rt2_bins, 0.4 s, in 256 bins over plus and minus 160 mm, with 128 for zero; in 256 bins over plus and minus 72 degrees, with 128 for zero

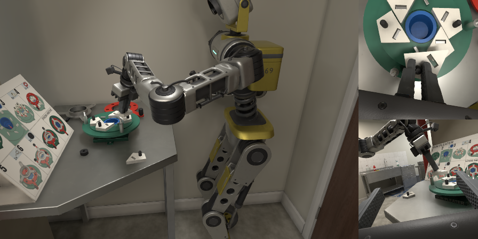R 256 -111 138, 60 76 24, 78 -63 5, 110. L 472 74 136, 30 -25 -92, -62 -78 0, 10. Base. Camera 281 953 514, -3 -90 -44, -100 3 -1

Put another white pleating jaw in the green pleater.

0 128 128 128 128 128 128 0 146 136 105 128 128 122 255 128 128 128
